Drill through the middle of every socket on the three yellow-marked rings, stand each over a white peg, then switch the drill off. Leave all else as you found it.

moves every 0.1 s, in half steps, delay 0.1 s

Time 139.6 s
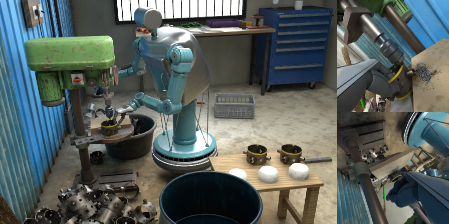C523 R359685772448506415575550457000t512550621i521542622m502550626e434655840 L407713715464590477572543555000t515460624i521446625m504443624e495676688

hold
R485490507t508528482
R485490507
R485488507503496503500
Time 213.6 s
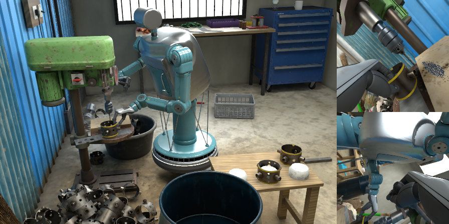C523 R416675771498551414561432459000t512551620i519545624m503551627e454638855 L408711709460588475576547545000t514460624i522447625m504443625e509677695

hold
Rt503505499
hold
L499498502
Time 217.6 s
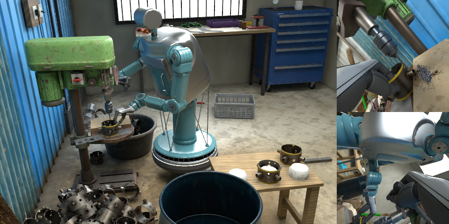C523 R416675771498551414561432459000t512551620i519545624m503551627e454638855 L407713715461588474569547555001t515460624i521446625m504443625e502676698

hold
hold
hold
hold
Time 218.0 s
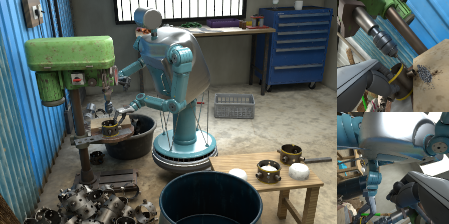C523 R416675771498551414561432459000t512551620i519545624m503551627e454638855 L407713715461588474569547555001t515460624i521446625m504443625e502676698

hold
hold
hold
hold
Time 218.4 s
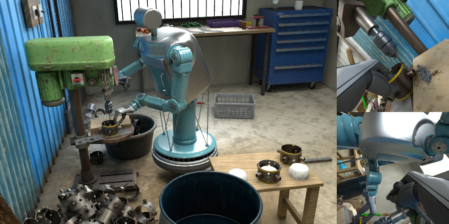C523 R416675771498551414561432459000t512551620i519545624m503551627e454638855 L407713715461588474569547555001t515460624i521446625m504443625e502676698

hold
Rt501505498
hold
hold
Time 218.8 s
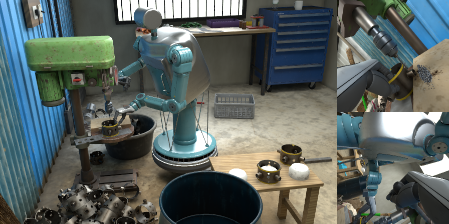C523 R416675771498551414561432459000t512551620i519545624m503551627e454638855 L407713715461588474569547555001t515460624i521446625m504443625e502676698

hold
R481516508501498516500t501509497i500487494m502490495
R463536509500498534500t503520489i499479488m502486491
R448544509500498542500t504526485i498475485m502483490
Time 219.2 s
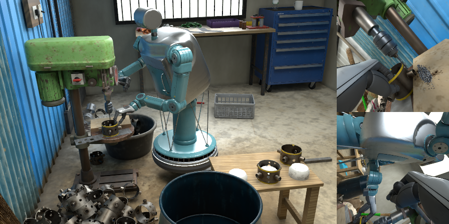C523 R415676771495551414564435458000t512551620i519545624m503551627e454639854 L407713715460588474569547555001t515460624i521446625m504443625e502676698

R446542508501498544500t504526484i496476485
R450532509501498539500i496477486
R457522509501498531500i496478486
R469514507500498521500i496479487
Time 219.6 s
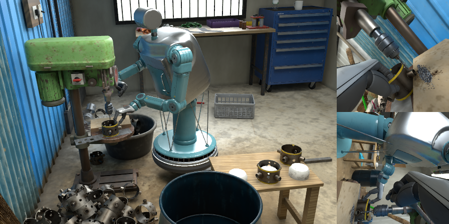C523 R405684771482548414579455458000t514552620i521543623m504550626e449645851 L407713715461588474569547555001t515460624i521446625m504443625e502676698

R480508508500498513500t503524485
R481506508500500508500t506525483i496478486
hold
R486506508t506525484 Lt502490497m500503499
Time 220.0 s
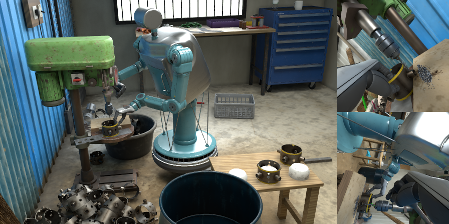C523 R401686771475545414585467458000t514553619i521544623m504550626e449646850 L407713715460588474569547555001t515460624i521445625m504443625e502676698

hold
R485506507
hold
R485506507499496502500
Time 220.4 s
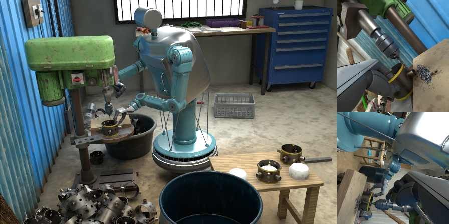C523 R400687771474545415584468457000t514554619i521544623m504550626e449646850 L407713715460588474569547555001t515460624i521445625m504443625e502676698

hold
hold
hold
R485504507
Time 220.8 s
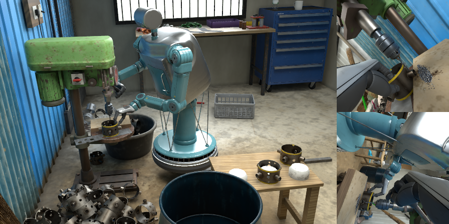C523 R400687771473545415585469457000t514554619i521544623m504550626e449646850 L407713715461588474569547555001t515460624i521445625m504443625e502676698

R487504506498494501500i496478487
R485504507499496502500
hold
R486504508t506524484
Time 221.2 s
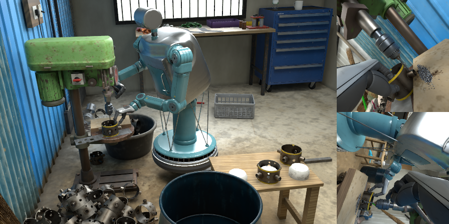C523 R400687771473545415585470457000t514554619i521545624m504550626e449646850 L407713715460588474569547555001t515460624i521445625m504443625e502676698

R486504508i496476485
R486504508498494501500
R486504508
Ri496478486
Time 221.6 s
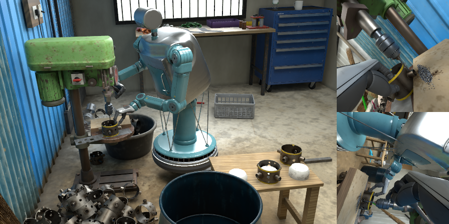C523 R399687771473545415585470457000t514554619i521544623m504550626e449647850 L407713715460588474569547555001t515460624i521445625m504443625e502676698

R486504508498496501500
hold
Ri496479487
R487504506499494502500
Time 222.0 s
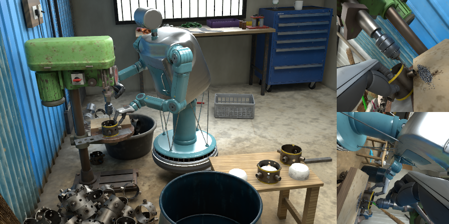C523 R399687771472544415585471457000t514554619i521543622m504550626e448647850 L407713715460588474569547555001t515460624i521445625m504443625e502676698

R487504506
hold
hold
R488504508498496501500
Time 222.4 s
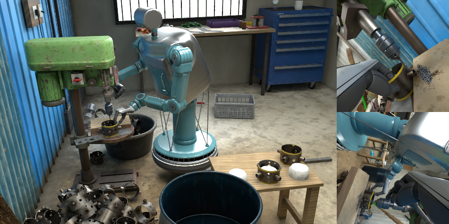C523 R399688771472544415586472457000t514554619i521543623m504550626e448647850 L407713715460588474569547555001t515460624i521445625m504443625e502676698

R486504508
hold
hold
R485504507498496501500
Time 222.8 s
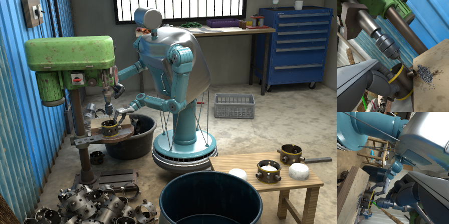C523 R398688771472544415586472457000t514555619i521543623m504550626e448647850 L407713715460588474569547555001t515460624i521445625m504443625e502676698

R496498507498494501500
R498498507
R498498507500496500500
hold
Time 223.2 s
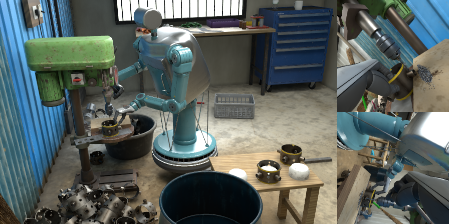C523 R397688771472543414587473458000t514554619i521543623m504550626e447648849 L407713715461588474569547555001t515460624i521445625m504443625e502676698

R498498507500498500500
R496498507
hold
R498498507500496500500
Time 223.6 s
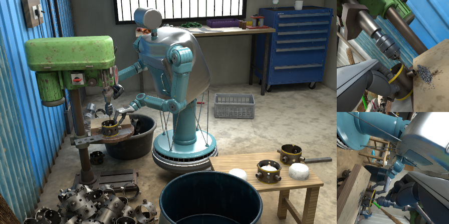C523 R396689771471543414587474458000t514554619i521543623m504550626e446648849 L407713715461588474569547555001t515460624i521445625m504443625e502676698

R498498507
R498498507500498500500
R498498507
hold
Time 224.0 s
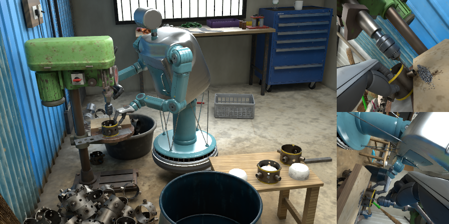C523 R396689771471543414587475458000t514554619i521543623m504550626e446648849 L407713715461588474569547555001t515460624i521445625m504443625e502676698

hold
hold
R467506508500498521500
R436514509500498542500
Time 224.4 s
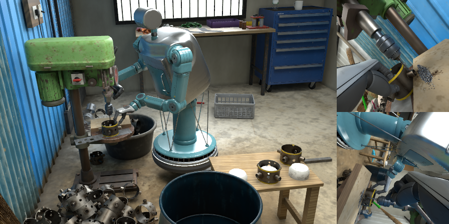C523 R396689771471543414587475458000t514554619i521543622m504550626e446648849 L407713715461588474569547555001t515460624i521445625m504443625e502676698

R419512508501498552500
R414504507502498554500
R412494508502498556500
R413486510502498556500e465516481 Lt501490497m501504498
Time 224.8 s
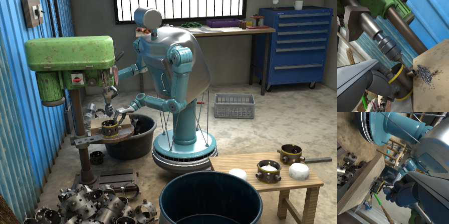C523 R380691771458530414590507458000t514554619i521543623m504550626e440652845 L407713715461588474569547555001t515460624i521445625m504443625e502676698

R421478509501498552500
R431476508501498546500
R450478509502500535500
R467482508503500522500
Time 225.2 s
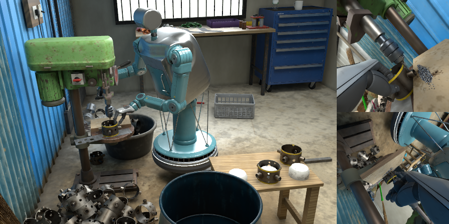C523 R365688771451514414583536458000t514554619i521543623m504550626e434656841 L407713715461588474569547555001t514460624i521445625m504443625e502677698

R483488507
R488490508502500506500
hold
hold
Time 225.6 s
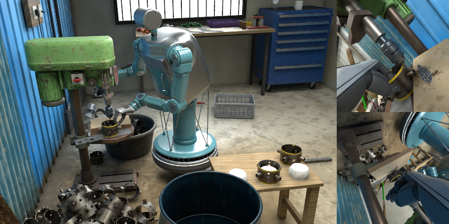C523 R360686771448507415577548457000t514555619i521543623m504550626e434656840 L407713715461588474569547555001t514460624i521445625m504443625e502677698

R488490508
hold
hold
R488490508503496503500
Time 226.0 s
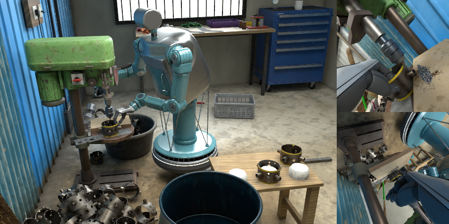C523 R360686771448507415576548457000t514555619i521543623m504550626e434656840 L407713715461588474569547555001t514460624i521445625m504443625e502677698

hold
R488490508
R488490508
R488490508
